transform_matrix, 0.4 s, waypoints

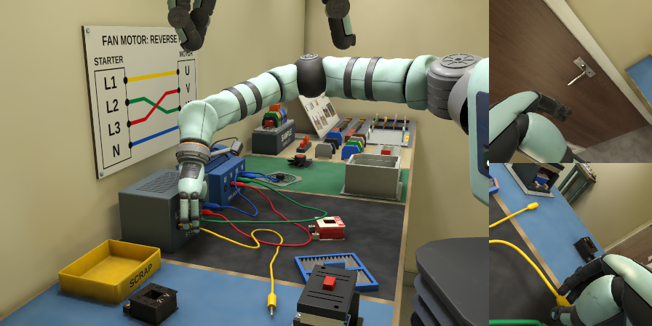R 565 -180 53, 0 0 -100, 18 98 0, 13, tips 14 25 105, 20 51 106, 5 50 105. L 467 310 392, 0 0 -100, -100 0 0, 80, tips 13 6 104, 18 -86 105, 3 -86 105. Base. Camera 488 601 391, -2 -96 -27, -100 2 -1
right matrix: -0.983 0.185 0.001 0.565 0.185 0.983 0.001 -0.180 -0.001 0.001 -1.000 0.053; gripper: 0.013; thumb: 0.014 0.025 0.105; index: 0.020 0.051 0.106; middle: 0.005 0.050 0.105
left matrix: -0.002 -1.000 0.000 0.467 -1.000 0.002 -0.001 0.310 0.001 0.000 -1.000 0.392; gripper: 0.080; thumb: 0.013 0.006 0.104; index: 0.018 -0.086 0.105; middle: 0.003 -0.086 0.105
base: 0.000 0.000 0.000

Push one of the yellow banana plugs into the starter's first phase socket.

right matrix: -0.999 -0.044 0.001 0.556 -0.044 0.999 0.000 -0.178 -0.001 0.000 -1.000 0.051; gripper: 0.000; thumb: 0.012 0.033 0.104; index: 0.020 0.045 0.105; middle: 0.005 0.047 0.105
left matrix: -0.002 -1.000 0.000 0.468 -1.000 0.002 -0.002 0.310 0.002 0.000 -1.000 0.392; thumb: 0.013 0.007 0.105; index: 0.018 -0.086 0.106
